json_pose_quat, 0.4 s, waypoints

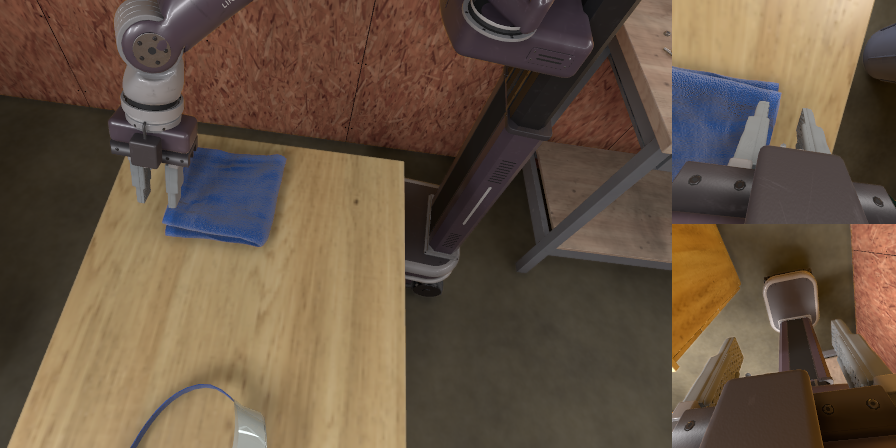R 351 13 1246, 0 0 -100, 0 -100 0, 94. L 515 602 1089, 5 30 -95, 99 10 8, 31. Camera 268 916 1635, -1 -51 -86, -98 -17 12
{"right": {"position": [0.351, 0.013, 1.246], "rotation": [0.001, 1.000, 0.000, -0.001], "gripper": 0.094}, "left": {"position": [0.515, 0.602, 1.089], "rotation": [0.081, -0.660, -0.736, -0.130], "gripper": 0.031}}

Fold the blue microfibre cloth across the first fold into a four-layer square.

{"right": {"position": [0.350, 0.012, 1.246], "rotation": [0.001, 1.000, 0.000, 0.000]}, "left": {"position": [0.507, 0.551, 1.139], "rotation": [0.033, -0.665, -0.739, -0.102], "gripper": 0.071}}
